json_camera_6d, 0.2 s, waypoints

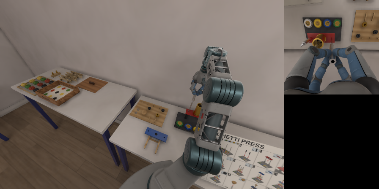R 371 -16 733, 0 77 64, -35 -60 72, 12, tips 0 -14 157, 16 0 157, 0 17 157, -15 0 156. Base. Camera 761, 0 -77 -64
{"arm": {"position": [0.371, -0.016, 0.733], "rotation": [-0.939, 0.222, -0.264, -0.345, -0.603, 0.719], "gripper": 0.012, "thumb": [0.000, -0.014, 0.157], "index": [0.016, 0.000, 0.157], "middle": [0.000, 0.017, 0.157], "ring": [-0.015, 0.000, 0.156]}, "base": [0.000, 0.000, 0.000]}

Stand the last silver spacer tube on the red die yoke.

{"arm": {"position": [0.373, -0.003, 0.743], "rotation": [-0.939, 0.222, -0.264, -0.345, -0.604, 0.719], "gripper": 0.000, "thumb": [0.000, -0.004, 0.152], "index": [-0.002, 0.003, 0.148], "middle": [0.001, -0.001, 0.146], "ring": [0.000, 0.003, 0.148]}, "base": [0.000, 0.000, 0.000]}
